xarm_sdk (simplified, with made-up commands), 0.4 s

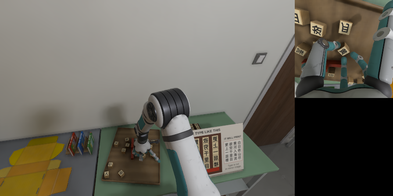R 548 94 39, 0 0 -100, -54 84 0, 40, tips 0 -28 146, 112 -37 130, 16 23 147, -16 23 146, -113 -37 129. Base. Camera 29 170 876, 80 -16 -58, -20 -98 0
arm.set_servo_cartesian([547.5, 94.4, 39.4, -179.9, 0.1, -147.4])
arm.set_gripper_position(213)
arm.move_thumb(0.0, -28.0, 146.4)
arm.move_index(112.0, -36.5, 130.0)
arm.move_middle(16.2, 22.6, 146.6)
arm.move_ring(-16.0, 22.6, 146.3)
arm.move_little(-113.0, -37.0, 128.9)
base.move(0.0, 0.0, 0.0)

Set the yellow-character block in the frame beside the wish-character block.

arm.set_servo_cartesian([547.3, 94.5, 34.9, -179.9, 0.1, -147.4])
arm.set_gripper_position(144)
arm.move_thumb(0.0, -20.9, 146.4)
arm.move_index(113.0, -36.8, 129.4)
arm.move_middle(12.2, 17.0, 146.7)
arm.move_ring(-12.3, 16.8, 146.4)
arm.move_little(-113.3, -37.2, 128.7)
base.move(0.1, 0.0, 0.0)
